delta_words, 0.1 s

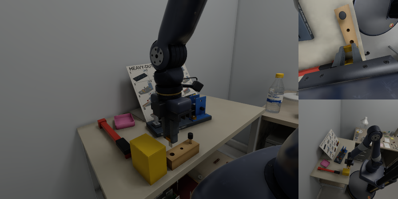R 43 230 348, 0 100 1, 56 1 -83, 21. Camera 318, -2 31 95, 100 8 0

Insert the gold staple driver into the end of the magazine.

R left 9 up 31 away 46 cw 2 close 21
